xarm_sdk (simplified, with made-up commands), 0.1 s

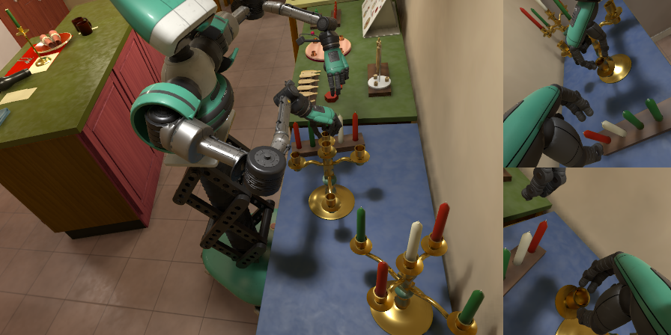R 398 62 211, 3 2 -100, 97 25 3, 27, tips 10 26 124, 24 68 125, 5 67 125, -10 43 56, -22 42 51. L 418 252 259, 1 0 -100, -27 96 0, 42, tips 16 -18 124, 23 -75 125, 6 -75 125, -10 -40 66, -21 -39 60. Base. Camera 503 -861 1022, -29 65 -70, 96 20 -22
right.set_servo_cartesian([398.3, 61.9, 210.8, 178.0, -0.4, 104.3])
right.set_gripper_position(241)
right.move_thumb(9.6, 25.5, 123.6)
right.move_index(24.4, 68.0, 125.2)
right.move_middle(5.4, 67.4, 125.2)
right.move_ring(-10.1, 42.8, 56.4)
right.move_little(-21.8, 42.0, 50.9)
left.set_servo_cartesian([417.6, 252.3, 259.4, 180.0, 0.5, -164.6])
left.set_gripper_position(374)
left.move_thumb(15.7, -17.9, 124.1)
left.move_index(23.2, -75.1, 125.2)
left.move_middle(6.0, -75.1, 125.5)
left.move_ring(-9.8, -40.5, 65.7)
left.move_little(-21.2, -38.7, 59.9)
base.move(0.0, 0.0, 0.0)

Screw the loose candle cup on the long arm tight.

right.set_servo_cartesian([401.2, 49.3, 247.5, 178.1, -0.2, 103.0])
right.set_gripper_position(377)
right.move_thumb(13.7, 17.2, 123.6)
right.move_index(23.7, 75.6, 125.2)
right.move_middle(6.0, 75.1, 125.2)
right.move_ring(-10.1, 41.2, 60.5)
right.move_little(-21.4, 39.4, 54.9)
left.set_servo_cartesian([396.6, 222.1, 228.3, 179.9, 0.1, -173.2])
left.move_thumb(15.7, -17.7, 124.0)
left.move_index(23.1, -75.6, 125.2)
left.move_ring(-9.9, -40.6, 65.3)
left.move_little(-20.9, -38.7, 59.9)
